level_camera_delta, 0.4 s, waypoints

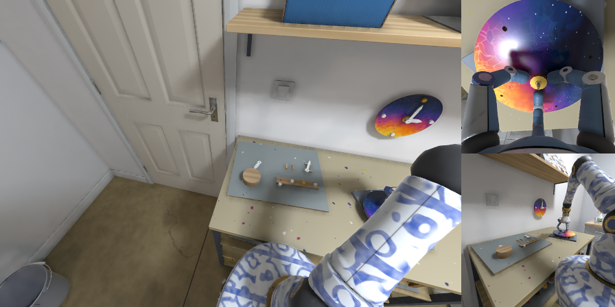R 620 639 273, 0 100 0, 77 0 63, 33, tips 0 -25 133, 21 12 132, -22 13 133. Base. Camera 686, 0 74 67, 100 0 0

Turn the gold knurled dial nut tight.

R500500499500405500499t500500500i500500500m500500499 B500500500
